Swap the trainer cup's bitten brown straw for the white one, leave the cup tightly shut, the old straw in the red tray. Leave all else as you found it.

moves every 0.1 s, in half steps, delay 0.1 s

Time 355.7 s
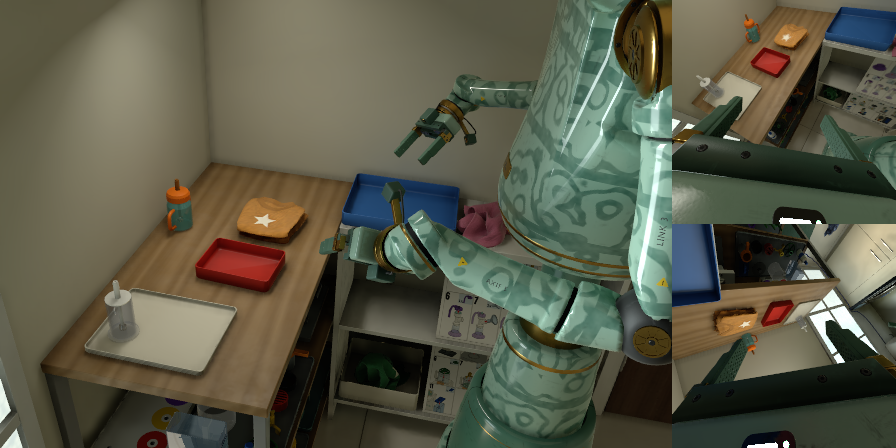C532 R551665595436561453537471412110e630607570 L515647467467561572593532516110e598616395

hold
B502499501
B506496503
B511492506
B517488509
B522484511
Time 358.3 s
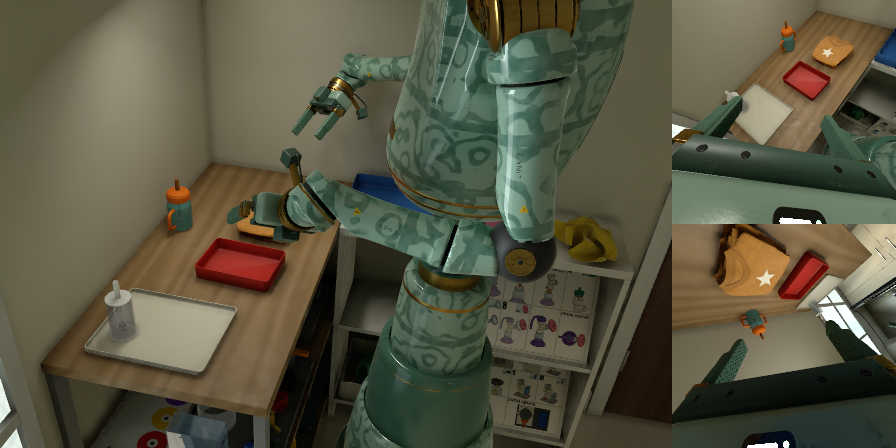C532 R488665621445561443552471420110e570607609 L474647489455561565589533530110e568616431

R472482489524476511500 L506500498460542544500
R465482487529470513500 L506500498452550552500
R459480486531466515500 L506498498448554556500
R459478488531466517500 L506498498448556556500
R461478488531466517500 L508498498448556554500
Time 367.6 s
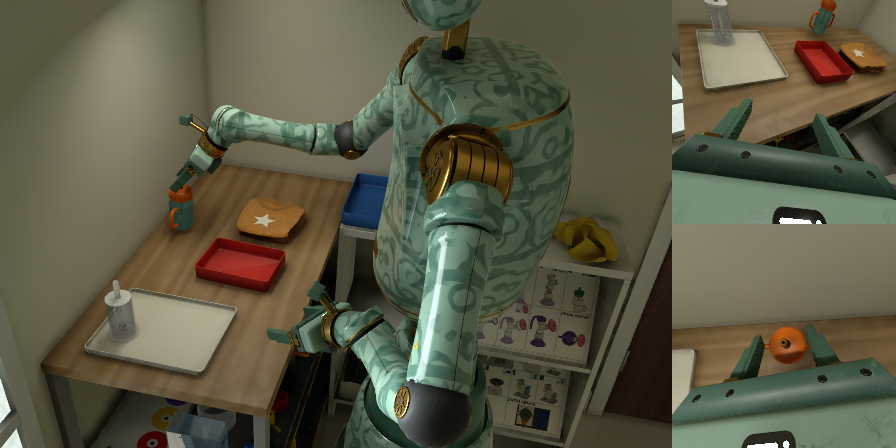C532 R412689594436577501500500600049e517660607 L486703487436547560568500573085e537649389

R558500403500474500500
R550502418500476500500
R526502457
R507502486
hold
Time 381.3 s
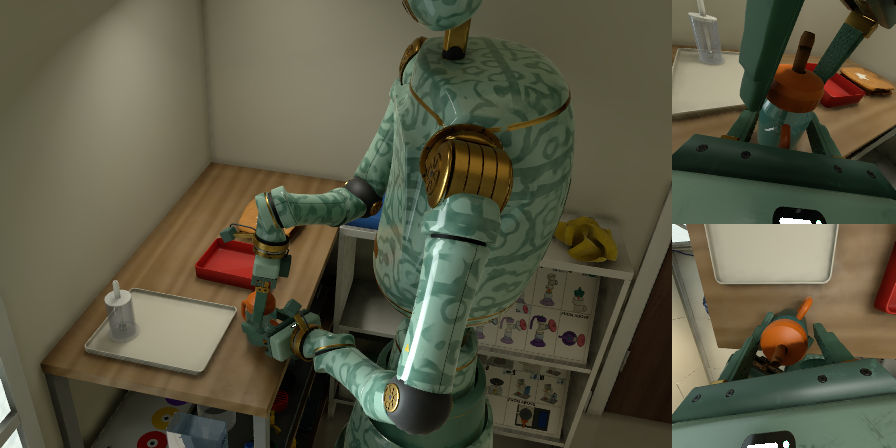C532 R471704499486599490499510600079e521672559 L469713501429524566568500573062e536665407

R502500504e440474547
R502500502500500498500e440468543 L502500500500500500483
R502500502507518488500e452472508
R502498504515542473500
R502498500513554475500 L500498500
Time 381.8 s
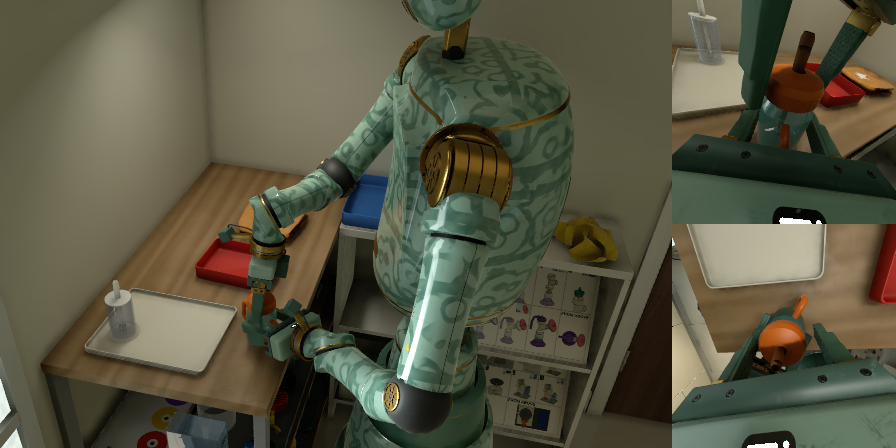C532 R471704500495600497516503599079e506664564 L469713501429524566568500573061e536665407

R502498498505556488500
R502498500502552498500
R502498502500546500500
R500500500500532500500
hold
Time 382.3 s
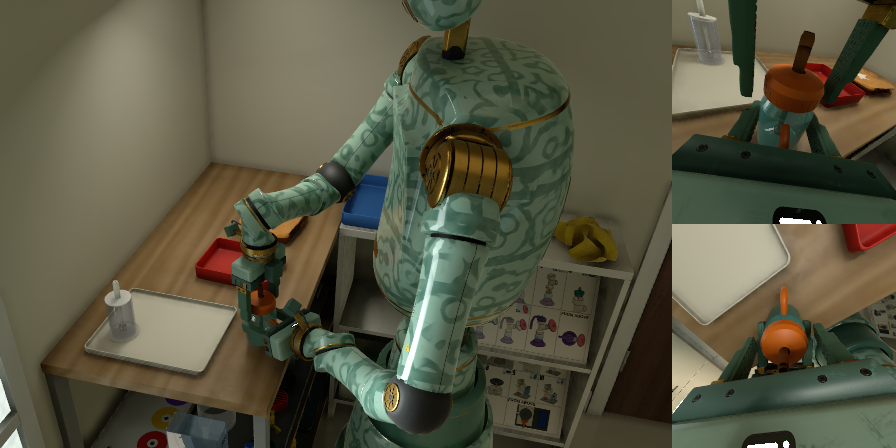C532 R471704500500600501556499583079e507664560 L469713501429524566568500573061e536665407

hold
hold
R504496500500500500461
R504494498500496500500
R504496498500482500500
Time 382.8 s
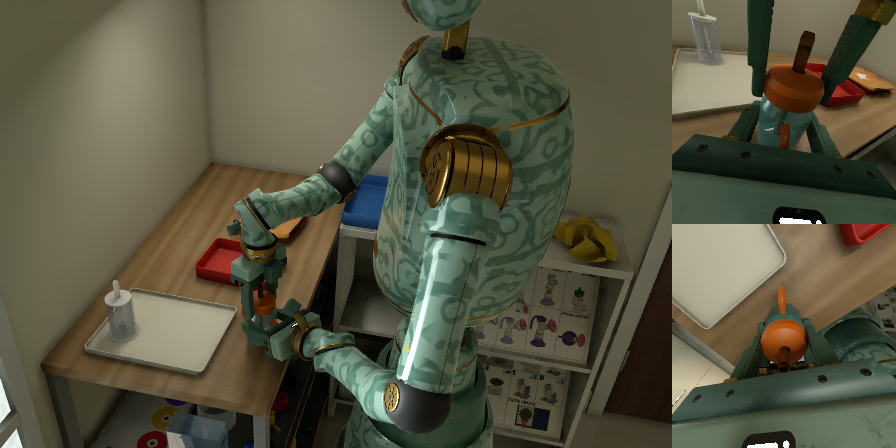C532 R471704500500600501556499583057e507664560 L469713501429524566568500573061e536665407

R502498498498464500500
R502498500498442500500
R502496500500422500500
R504496500500406500500
R502498500500398498500
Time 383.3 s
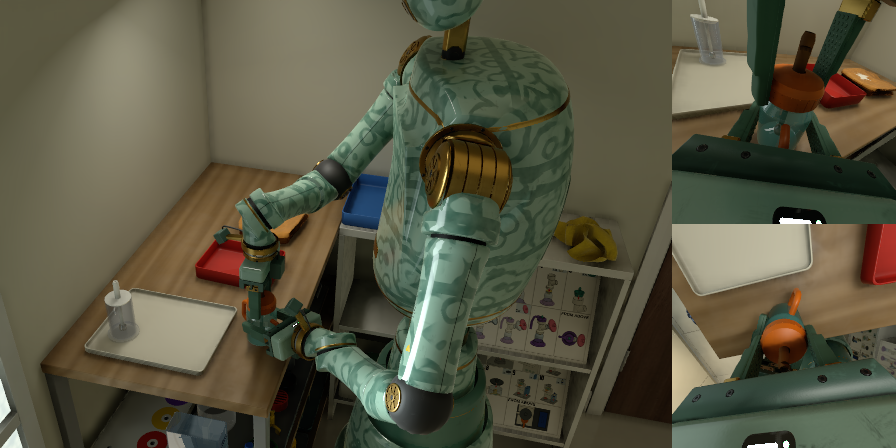C532 R471704500499600501511499599056e505663562 L470713501429524566568500573061e537665407

R502498500500396498500
R502498502500396500500
R502498502500394500500
R500498502502396500500e492492504
R500498502502396500500
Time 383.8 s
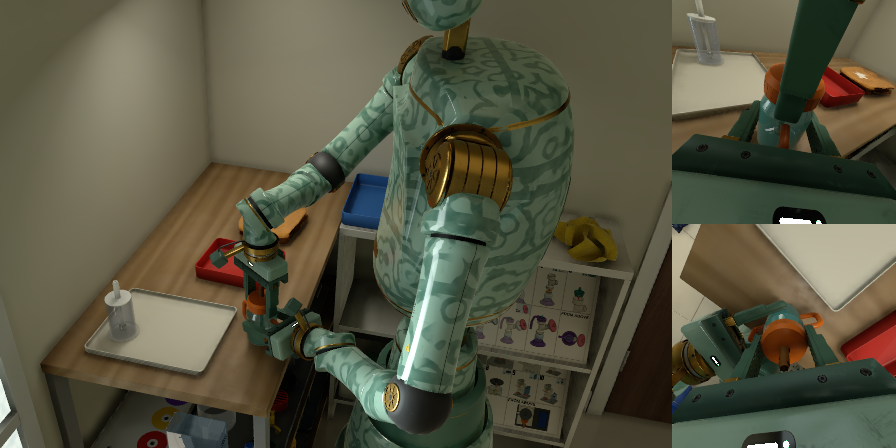C532 R471704499500600500424500565056e501660565 L470713501429524566568500573061e536665407

R502498502502396500500
R500498504502394500500
R500498504502394500500e492494504
R500498504502396500500
R500498502502396500500
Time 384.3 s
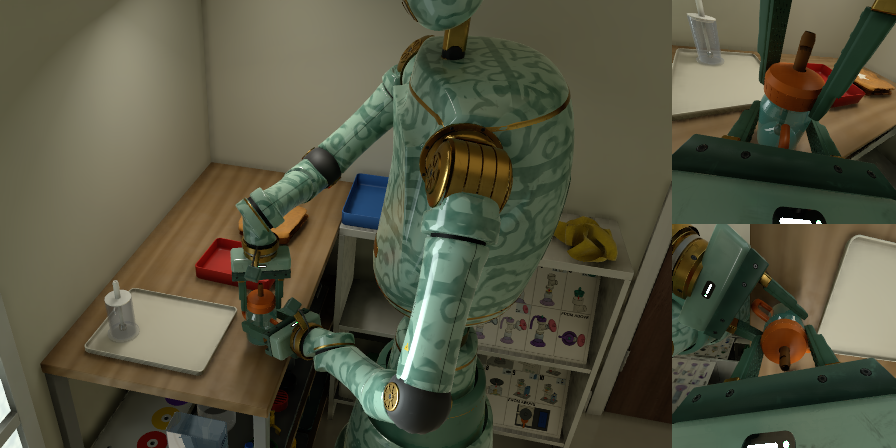C532 R472703499500600500404500473056e498658566 L469713501429524566568500573061e536665408

R498498502502394500500
R498498504502396500500e496496502
R498498504500396500500
R498498504500396500500
R498498502502396502500
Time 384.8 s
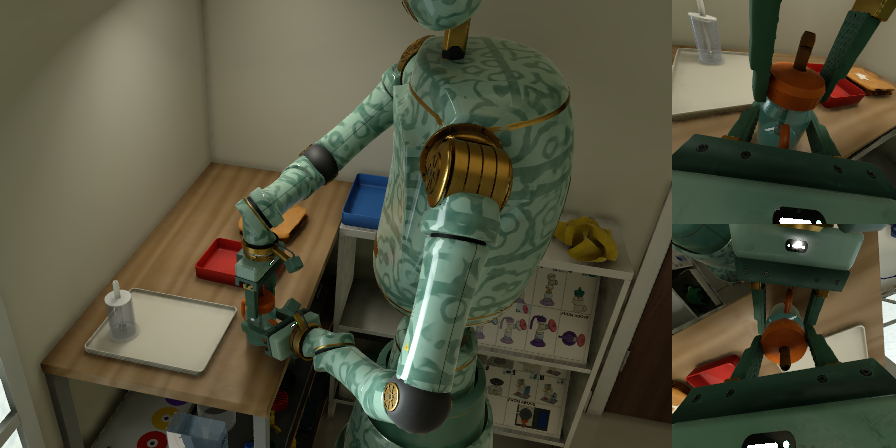C532 R472703499501600500469500405056e497657567 L469713501429524566568500573061e536665407

R498498502502396502500
R498498502500394500500e496498502
R498498502500396500500
R500498500500396502500
R500498500500398502500
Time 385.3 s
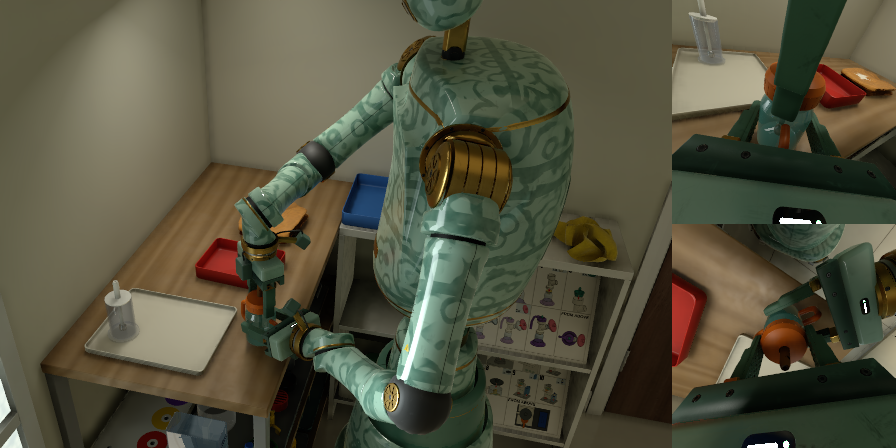C532 R472703500500600500569500428056e495655567 L469713501429524566568500573061e536665407

R500498500500412502500
R498498500500432500518e502500500
R498498500500462500500
hold
hold
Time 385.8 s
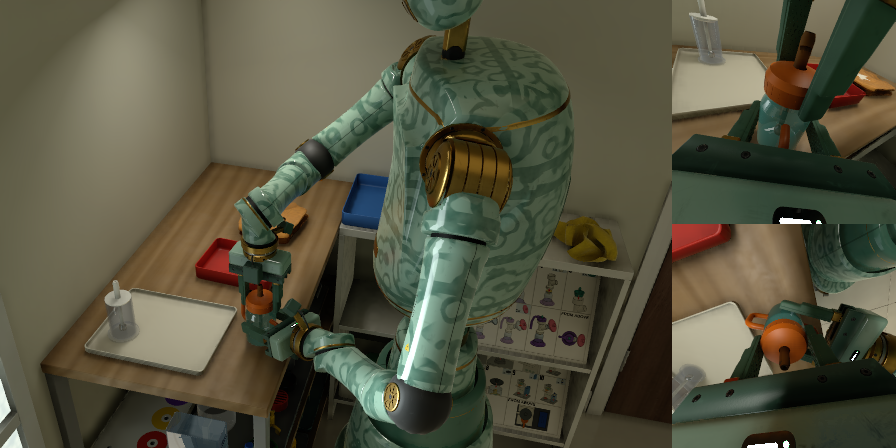C532 R471703500501600501596500471056e494654568 L469713501429524566568500573061e536665407

hold
hold
R502500500500504500500
R502500500500526500500
R502500500500554500500
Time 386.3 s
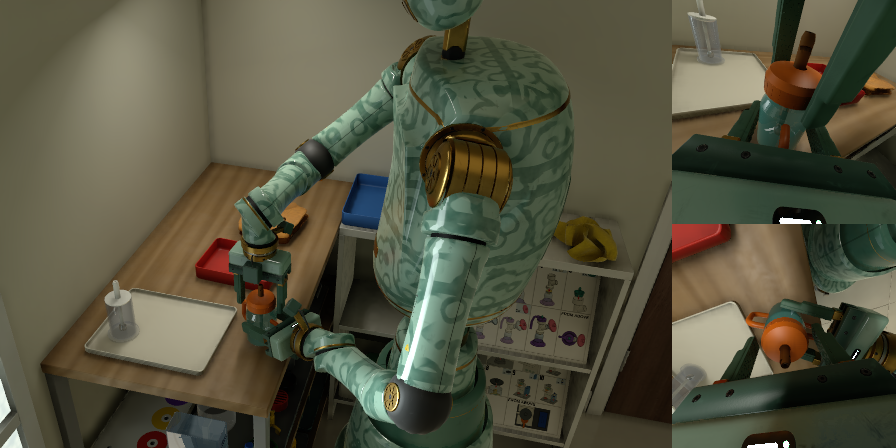C532 R471703500500600501593500463074e494654567 L469713501429524566568500573061e536665407

R500498500500582502500
R500498500500600502500
R500500500500606500500e508508498
R502500500500610500500
R502500500500610500500
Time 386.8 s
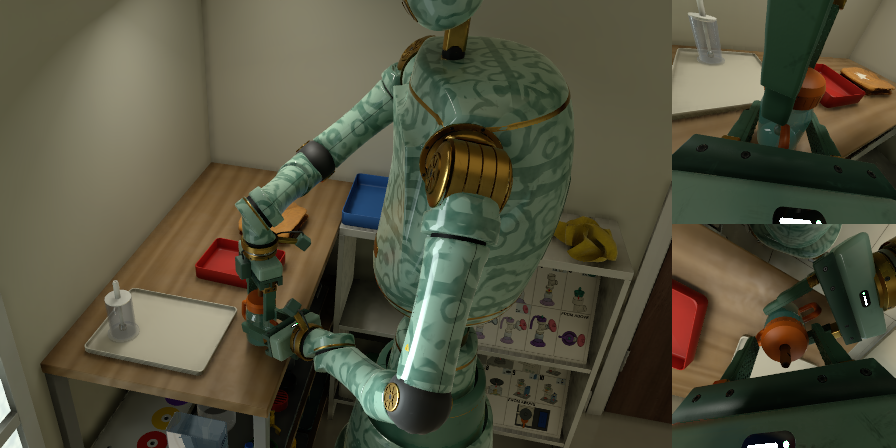C532 R471703500500600501538500408074e495655567 L469713501429524566568500573061e536665407

R500500500500610500500
R500500500500608500500e508508498
R502498500500610500500
R502498500500610500500
R500500500500610500500e508506496
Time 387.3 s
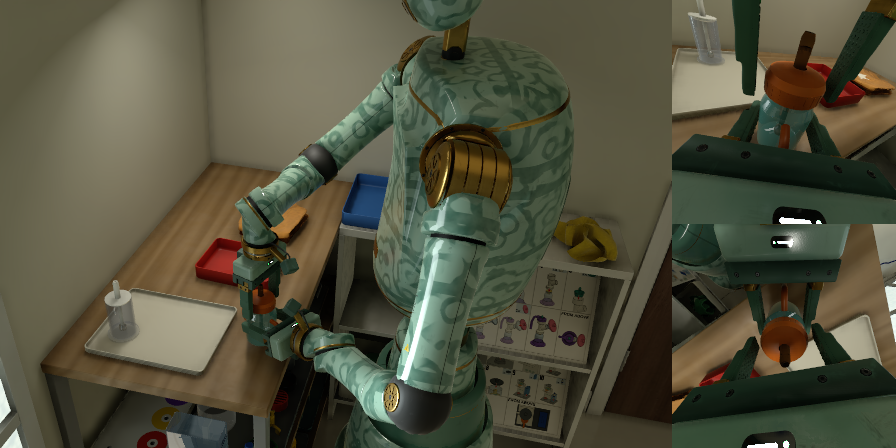C532 R471703499500600500432500426074e497657567 L469713501429524566568500573061e536665407

R500500500500610500500
R500500500500608500500
R500498500500610500500
R500498500500610500500e510508494
R502498500500608500500
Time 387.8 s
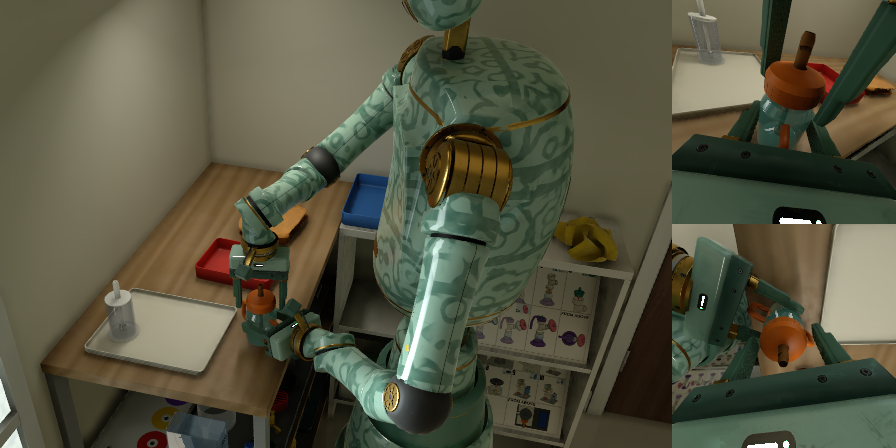C532 R471703499500600500402500520074e499658565 L469713501429524566568500573061e536665407

R502500500500610500500
R500500500500610500500
R500500500500608500500e512510491
R500498500500610500500
R502498500500610500500
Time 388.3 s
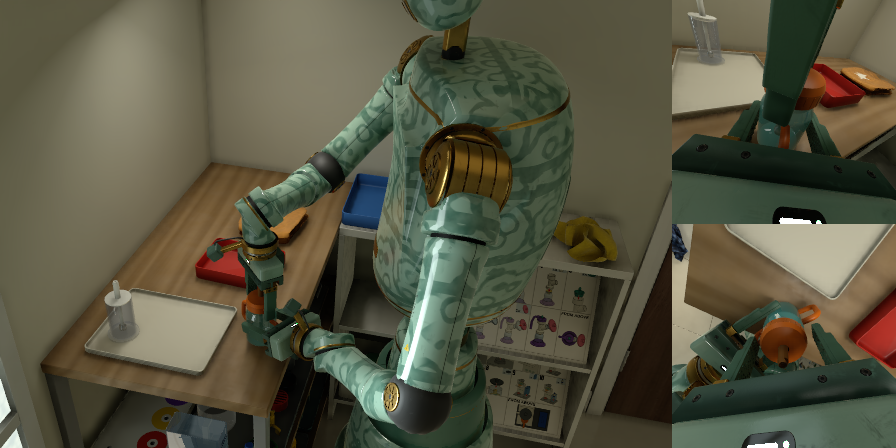C532 R471703499500600500467500594074e501661564 L469713501429524566568500573061e536665407

R500498502500610500500
R502500500500606500500e516512491
R502500500500592500500
R500498500500568500500
R500500500500540502500
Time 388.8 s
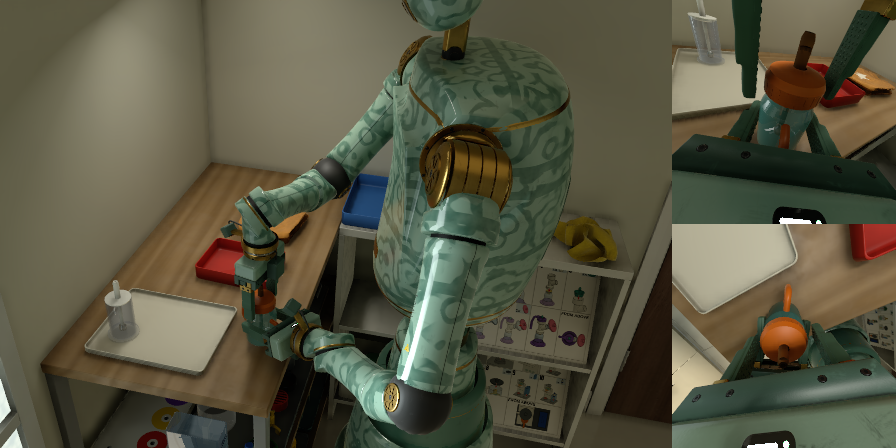C532 R471703500500600500552499585074e504663562 L469713501429524566568500573061e536665407

hold
hold
hold
R500498500500500500466
hold
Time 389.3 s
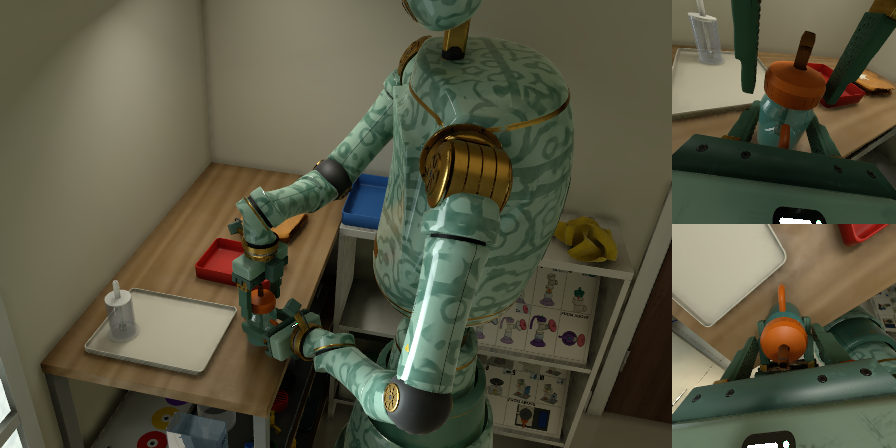C532 R471703499500600500557500582060e505663562 L469713501429524566568500573061e536665407

hold
hold
R500500500500490500500
R500500500500474500500
R500498502500452500500
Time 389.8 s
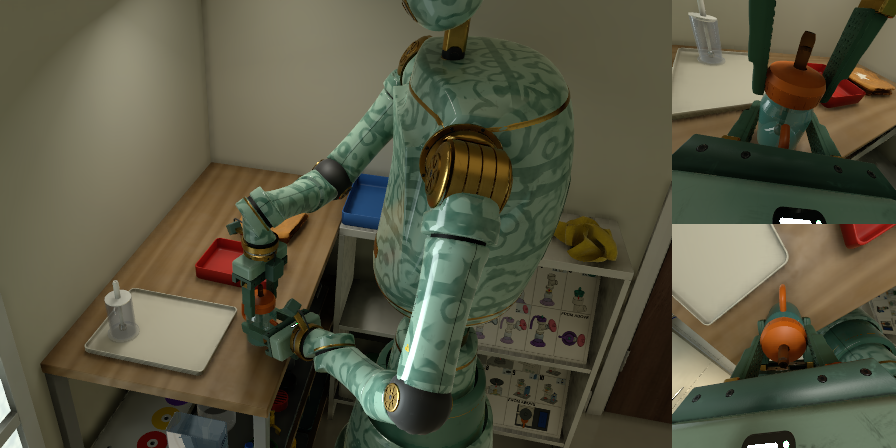C532 R471703499500600500553500585056e504663562 L469713501429524566568500573061e536665407

R502498502500432500500
R502498500500416500500
R500498500502406500500e492492502
R500500500502398500500
R500500502502396500500
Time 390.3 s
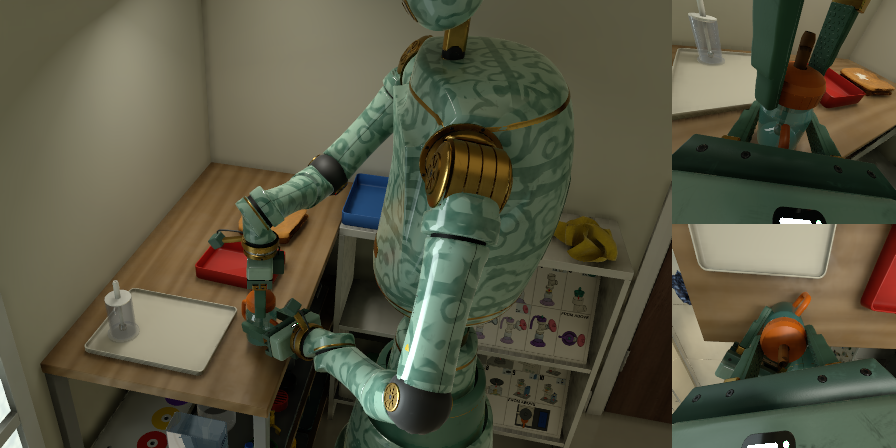C532 R471703499500600500482500598056e502661564 L469713501429524566568500573061e536665407

R500500502502396500500
R500498502502396500500
R502498502502396500500e494496502
R500500500502394500500
R500500500502396500500
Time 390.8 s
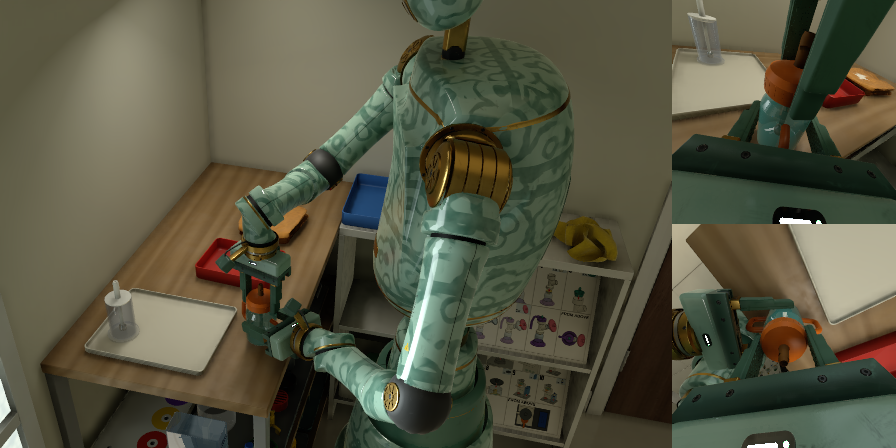C532 R471703499500600500408500540056e499659565 L469713501429524566568500573061e536665407

R500500502502396500500
R500500502500396502500
R500500502500396502500e496498502
R500500502502396502500
R500500502502394502500
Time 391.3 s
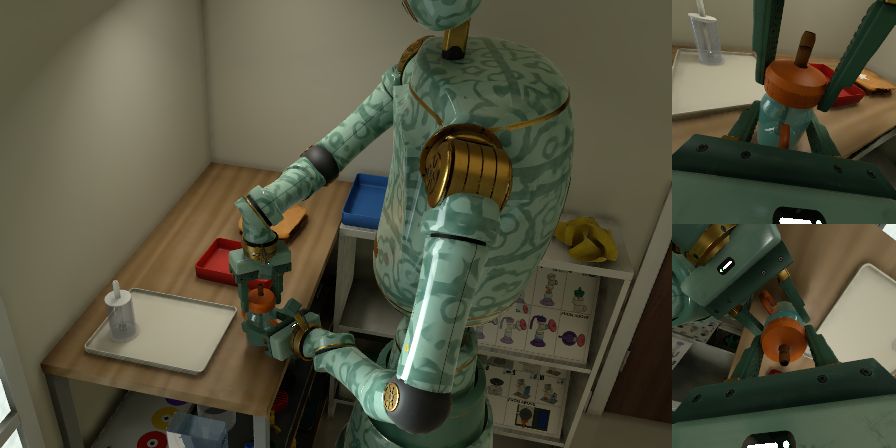C532 R471702499500600500415500447056e497657566 L469713501429524566568500573061e536665407

R500500502500394500500
R500500502500396500500e498498500
R500500500500394502500
R500500500500396502500
R500500500500398502500
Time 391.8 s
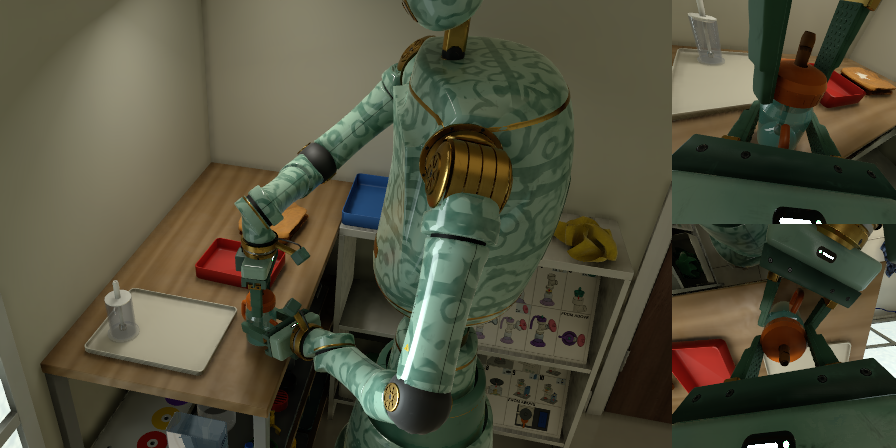C532 R471702499500600500508500400056e495655567 L469713501429524566568500573061e536665407

R500500502500396500500e498498502
R500500502500396500500
R500500500500396502500
R500500500500404500500
R500500500500422500500
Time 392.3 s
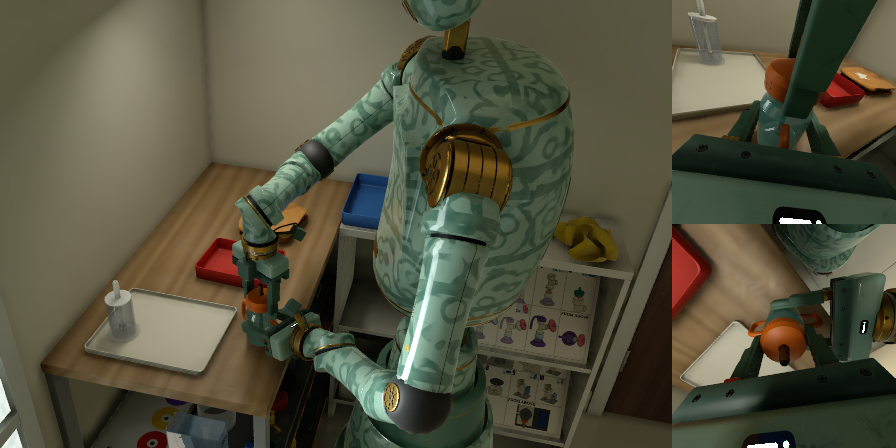C532 R471702499500600501581501442056e494654567 L469713501429524566568500573061e536665407

R500496500500446500500e502502500
R502492500500476500500
R502492500
hold
hold
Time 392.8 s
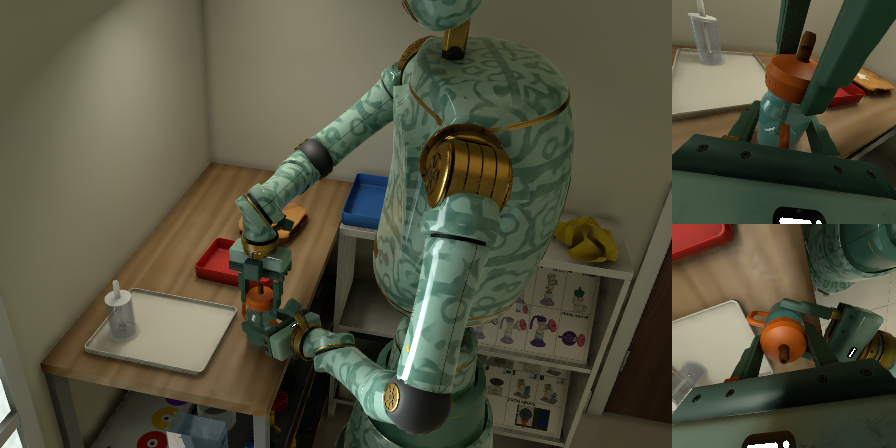C532 R471701500500600501596500471056e494654567 L469713501429524566568500573061e536665407

hold
R500470500
R500442500
R500424502
R498418506498500502500 L500500500500500500524
R489414521496500510500
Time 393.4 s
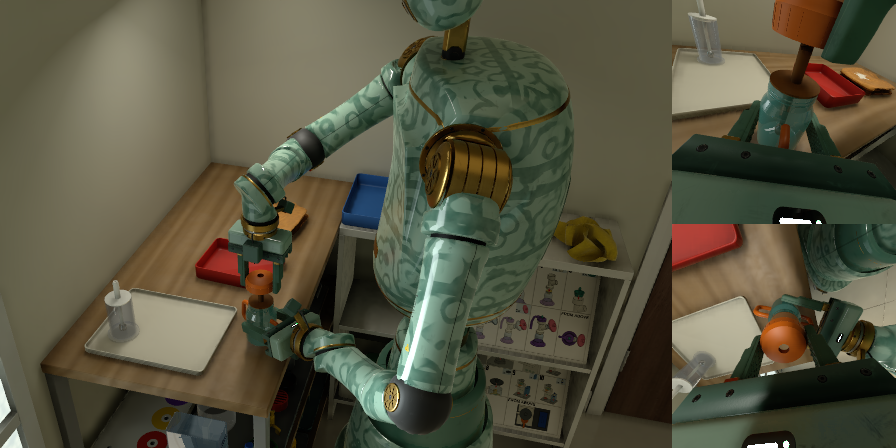C532 R471689500499600500596501471056e489649568 L469713501429524566568500573061e536665407

R478412535493500518500 L504496498
R472412543491500522500e480460553 L517480487496500496500
R470412545489500524500 L527464475492500492500
R472418541489500524500 L523458479487500487500
R474424539491500522500 L513462487483500481500
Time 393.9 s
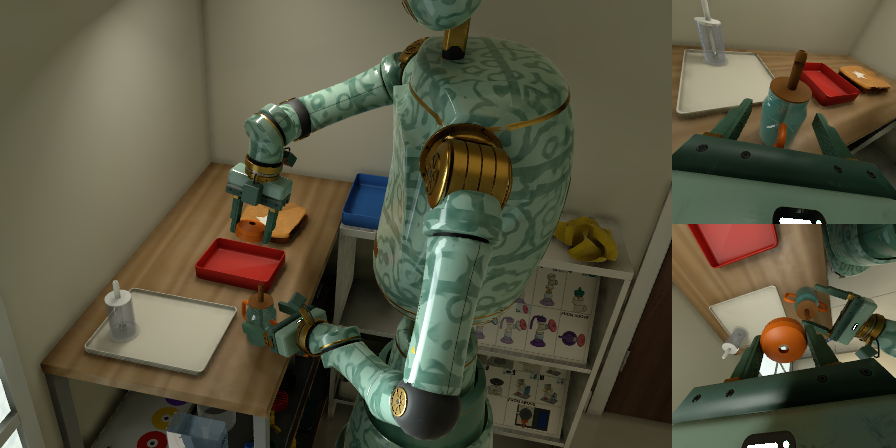C532 R464663511478597491594518470056e482635583 L473707497431532564568500573085e537660400

R472424541491500522500 L508466494479500475500
R468418545489500524500e500468548 L508468496475500473460
R470414545489500524500e504472546 L508470498473498471460
R472416543491500524500e504472542 L504470500475496469470
R476428537493500522500 L500472502475496469500
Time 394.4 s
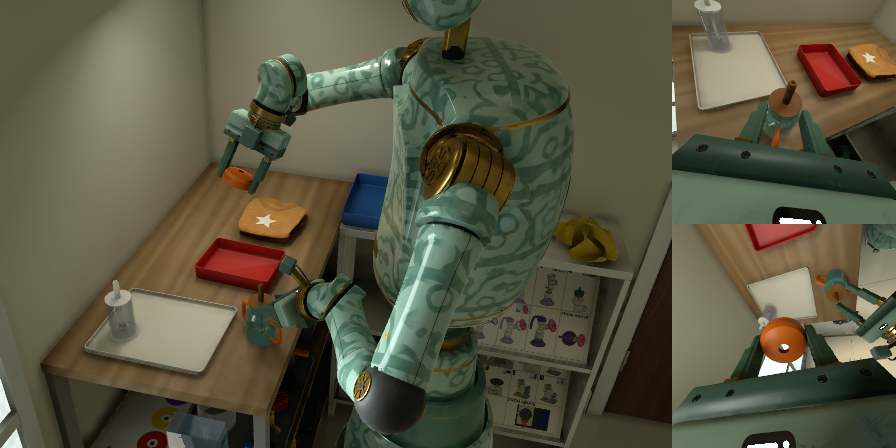C532 R457643521459589482588534468056e482628594 L475699496440558554567500574040e525652396

R481446527493500516500 L498476504477494469500
R489466517 L496476506477492471500
R496486506498500504500 L494476508477492471500
L492476508477490471500
R500500500500500500500 L490476508477490471500
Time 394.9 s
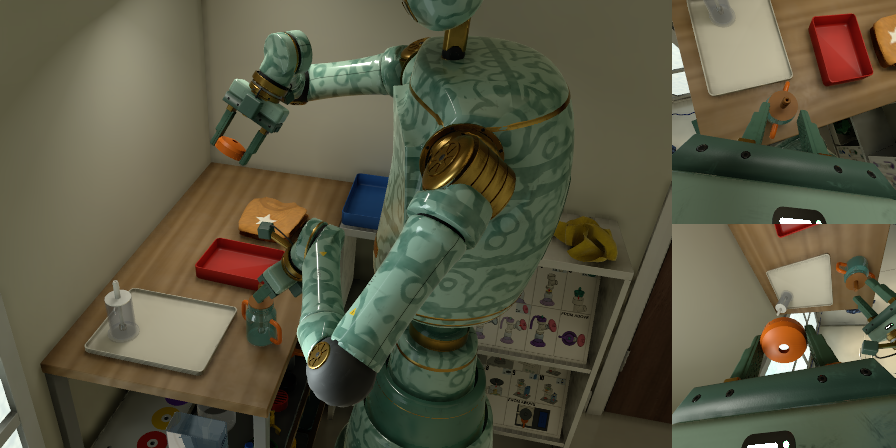C532 R453633526450584479584542466056e483623600 L474691497458585533562499579040e505648407

L494482508483492479500
L498492504492496490500
hold
hold
L500502502500500500490
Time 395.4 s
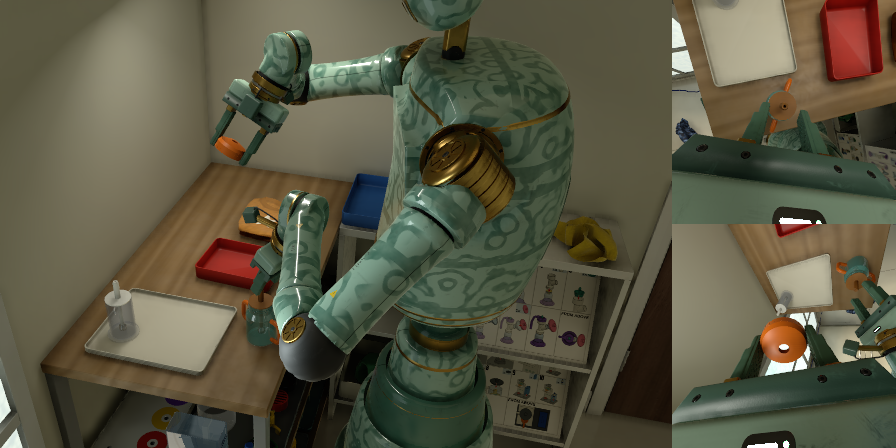C532 R453633526450584479584542466056e483623600 L473689498466591525559500581040e499647412

L494518506
L490534508
L488538509
L490534508
L494520504
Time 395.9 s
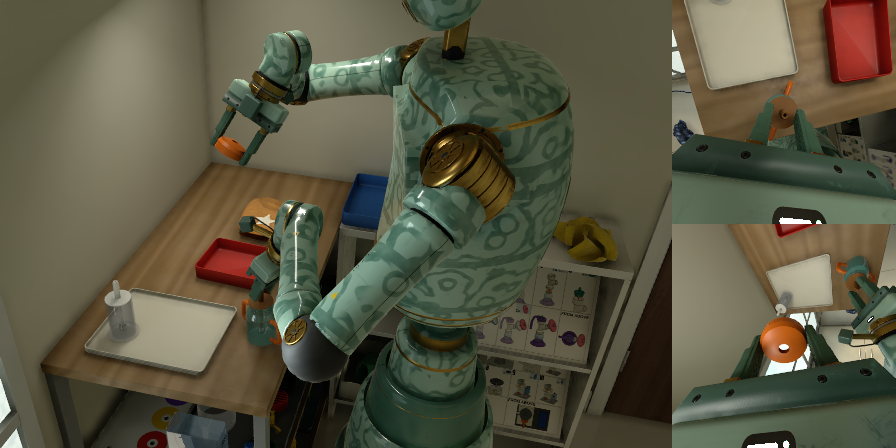C532 R453633526450584479584542466056e483623600 L471696500466591525559500581030e500649414

hold
hold
L502498500502500500478
hold
hold
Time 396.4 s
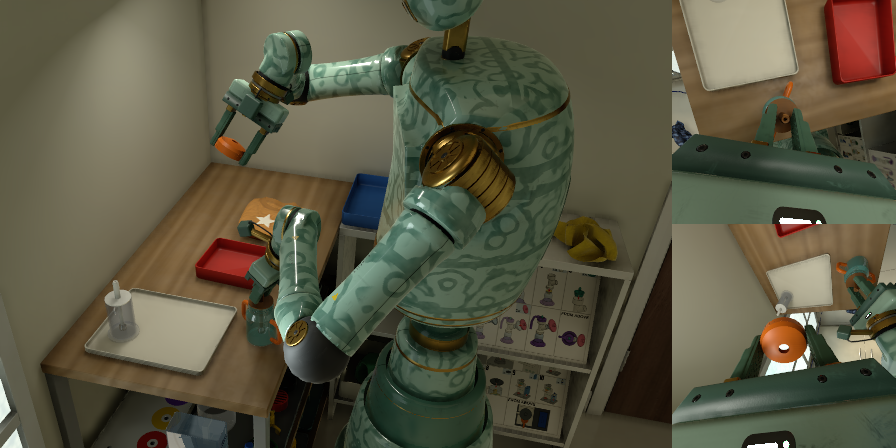C532 R453633526450584479584542466056e483623600 L470698500466590526559499581010e500650414

hold
L500496500
L500478500
L500454500
L500438500
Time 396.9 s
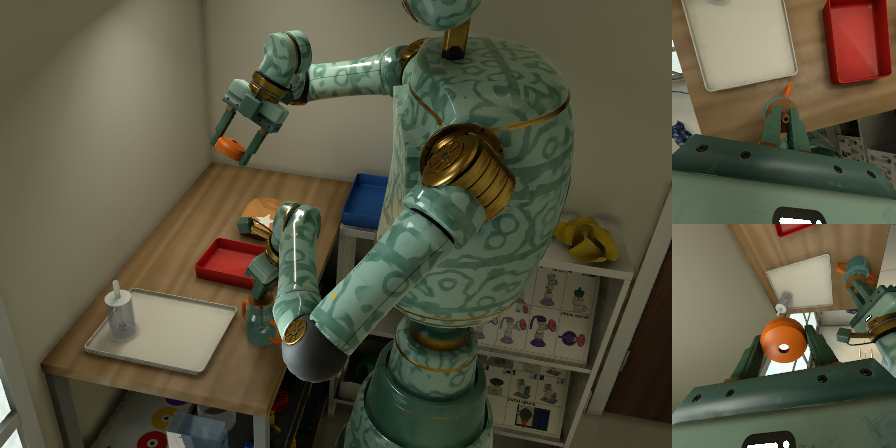C532 R453633526450584479584542466056e483623600 L470694500466590526559499581010e500649414

L500430500
L502426500
L502432500
L500444500
L500460500
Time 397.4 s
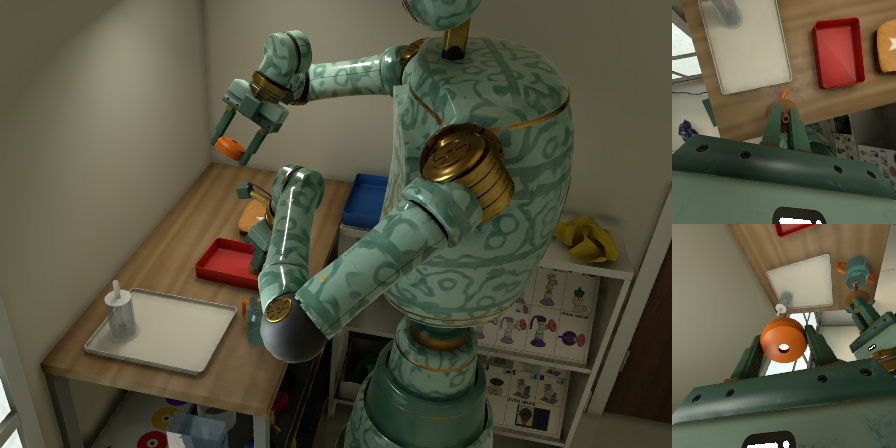C532 R453633526450584479584542466056e483623600 L470676500466590526559499581010e493641414

L500480500
hold
hold
L499500518510476496500
L495502534522452493500
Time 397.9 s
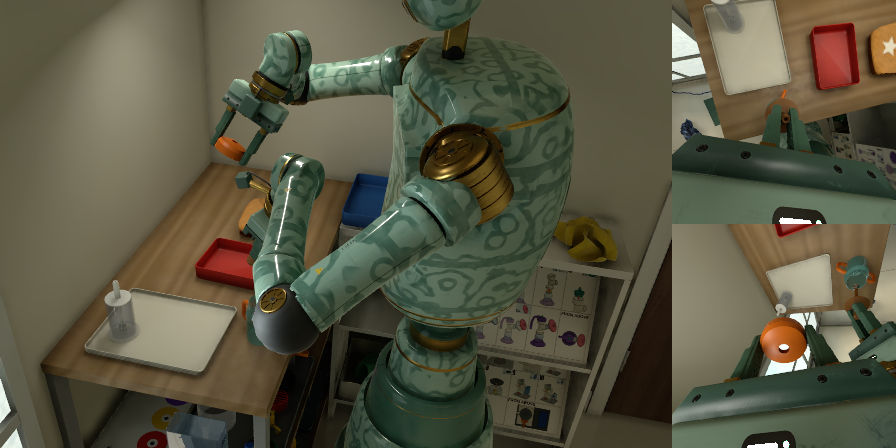C532 R453633526450584479584542466056e483623600 L470672501465590526553496584010e490638416

L492504548530440493500e502536544
L490506556534434493500e506546554
L489506563540430492500e513550562
L489508565544428490500
L489514567548424488500
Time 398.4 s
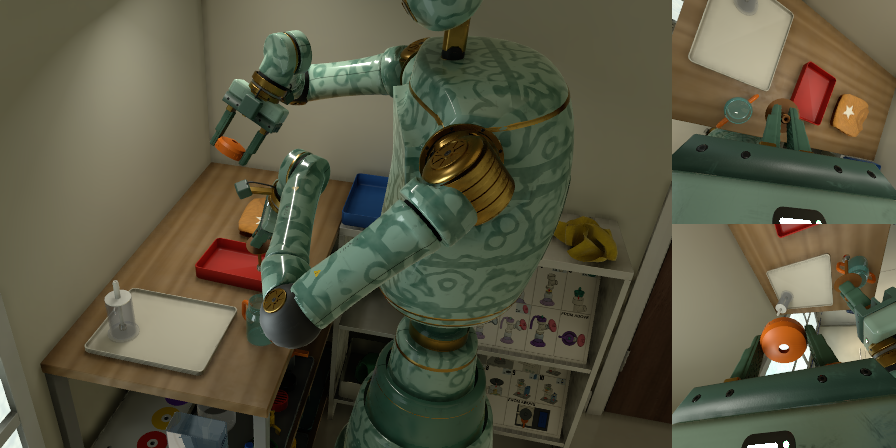C532 R453633526450584479584542466056e483623600 L467674517455584530494463593010e492649431

L491520562550422488500
L491526560555422486500
L490532556557422483500
L492538552559424481500
L494542550561426479500
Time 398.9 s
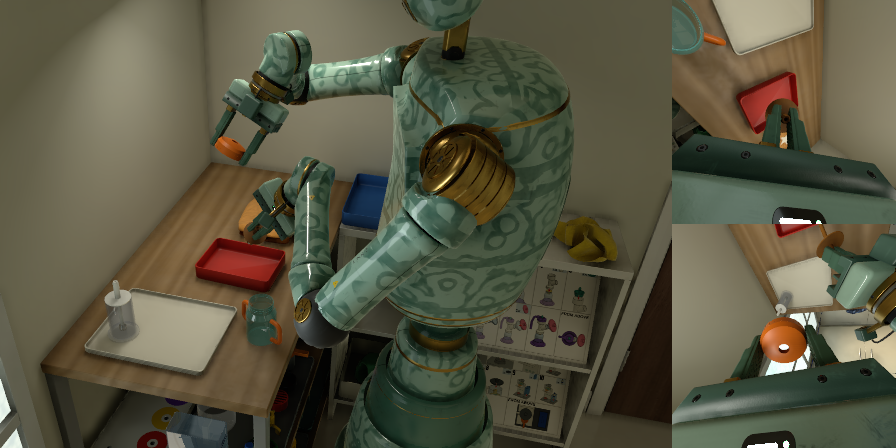C532 R453633526450584479584542466056e483623600 L465681531445577533438436546010e502662444

L492544548561428479500
L492546544561430479500
L494548544561434479500
L494548544561438479500
L494548540559440479500e550512540
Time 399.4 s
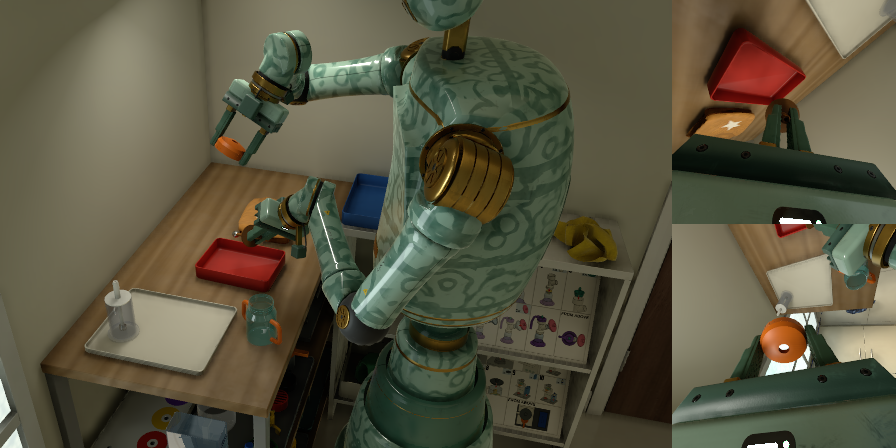C532 R453633526450584479584542466056e483623600 L462695546437569536424453455010e523672460

L496548536557444481500e533504533
L497546528553450482500e509500516
L501544518547458480500e492496502
L500542508535470484500e488496499
L500538504522482491500e496498498
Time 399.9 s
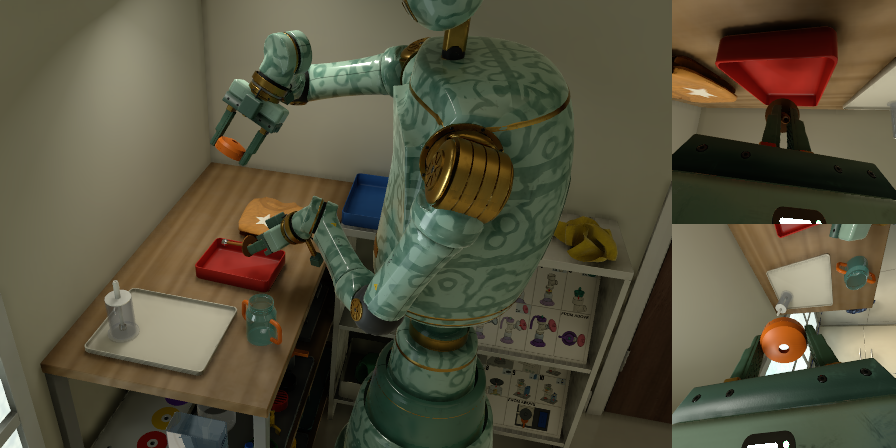C532 R453633526450584479584542466056e483623600 L461707552432564537449495414010e526672465

L500536502510492496500e500500502
L502534500504498498500e500500502
L502530500e498500500
L500524498
L500512500
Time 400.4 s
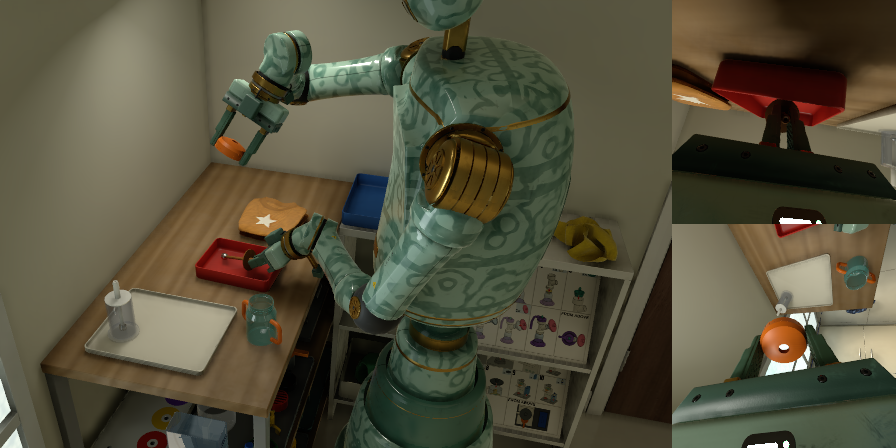C532 R453633526450584479584542466056e483623600 L461716552432564537452501412010e525672465

hold
hold
hold
L502500500500500500520
hold
hold
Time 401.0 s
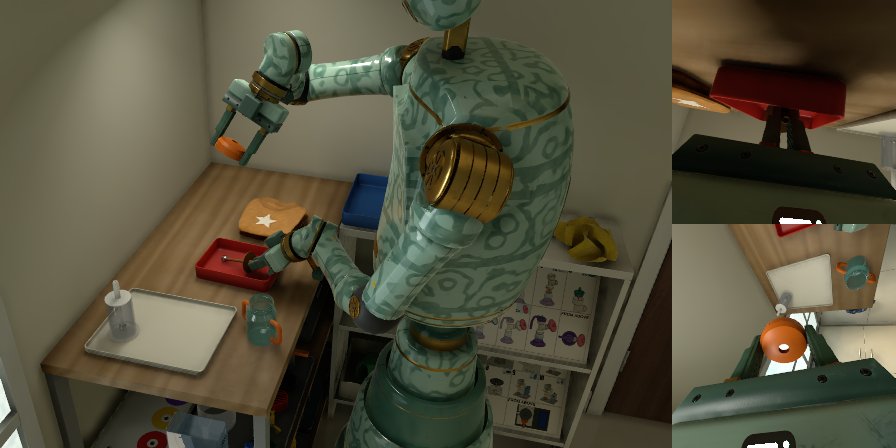C532 R453633526450584479584542466056e483623600 L462717552432564537452501412030e525672465

hold
L502486498
L506466496498500498500
L506446492492504498500
L503430486482512501500
